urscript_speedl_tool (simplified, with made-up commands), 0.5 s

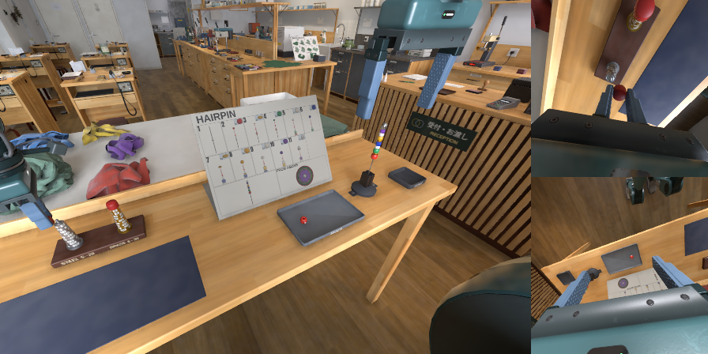R 195 104 329, 0 100 0, -93 0 -36, 110. L -468 345 327, 0 100 0, 65 0 -76, 23. Base. Camera 476, 0 59 81, 100 0 0

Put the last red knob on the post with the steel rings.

right: speedl(in_tool([0.000, 0.000, 0.000, 0.00, 0.00, 0.00]), a=5)
right: rq_move(0)
left: speedl(in_tool([0.021, -0.031, 0.001, 0.00, 0.00, -0.24]), a=5)
left: rq_move(226)
set_base([0.000, 0.000, 0.000])
